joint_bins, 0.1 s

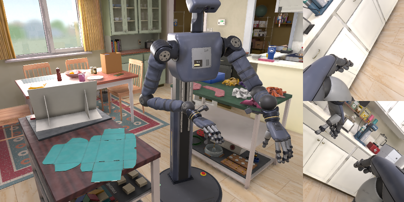R joints -22 13 -27 123 -30 -36 34, 419 -87 907, 49 9 -87, 85 16 50, 96, tips 15 -12 123, 21 106 124, 4 106 125, -13 107 122, -28 104 102. L joints 33 18 -41 89 17 -70 29, 599 93 914, 0 0 -100, -98 21 0, 96, tips 15 12 123, 21 -106 124, 4 -106 125, -13 -107 122, -28 -104 102. Torso joints 811. Base. Camera 1222 -653 1468, -90 28 -34, 31 95 -2

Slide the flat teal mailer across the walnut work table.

128 128 128 128 128 128 128 255 128 128 128 128 128 128 128 128 128 128 128 128 128 128 128 128 128 128 129 128 128 128 255 128 128 128 128 128 128 128 128 128 128 128 128 128 128 128 128 126 128 119
